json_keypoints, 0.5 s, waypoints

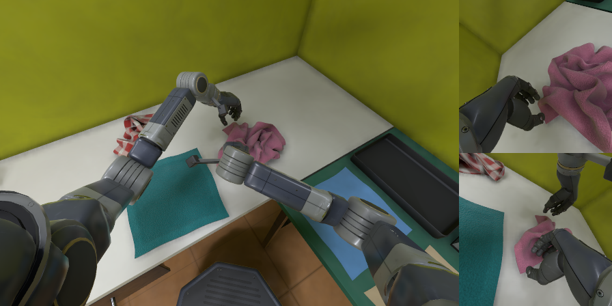R 458 75 823, 3 0 -100, 99 14 3, 30, tips 15 24 124, 21 69 125, 4 70 125, -13 70 122, -28 72 109. L 644 106 843, 2 -2 -100, -74 67 -3, 28, tips 15 -25 125, 21 -68 126, 4 -69 125, -13 -69 121, -27 -71 109. Base. Head 10 55. Camera 105 13 1409, 56 10 -82, 17 -98 0
{"right": {"points": [453.7, 74.1, 942.9, 432.9, 71.1, 822.1, 482.8, 78.0, 823.8], "thumb": [15.1, 24.1, 124.0], "index": [21.2, 69.4, 125.1], "middle": [4.3, 69.7, 125.1], "ring": [-12.9, 70.3, 121.8], "little": [-27.9, 72.2, 109.1]}, "left": {"points": [640.9, 108.6, 962.6, 625.9, 122.2, 841.9, 661.5, 89.7, 843.4], "thumb": [14.8, -25.3, 124.6], "index": [21.1, -68.2, 125.6], "middle": [3.8, -68.9, 125.4], "ring": [-12.6, -68.9, 121.4], "little": [-27.3, -71.3, 109.4]}, "base": [0.0, 0.0, 0.000], "head": [0.175, 0.958]}

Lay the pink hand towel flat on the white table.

{"right": {"points": [459.7, 75.0, 918.3, 439.1, 72.1, 797.4, 489.2, 78.9, 799.3], "thumb": [15.3, 24.0, 124.0], "index": [21.1, 69.9, 125.1], "little": [-27.8, 72.9, 109.1]}, "left": {"points": [647.2, 107.7, 918.7, 632.8, 121.6, 798.0, 667.5, 88.2, 799.6], "thumb": [15.2, -25.5, 125.0], "index": [21.1, -68.4, 125.6], "middle": [3.8, -68.1, 124.7], "little": [-27.2, -70.6, 109.4]}, "base": [0.1, -0.1, 0.000], "head": [0.174, 0.958]}
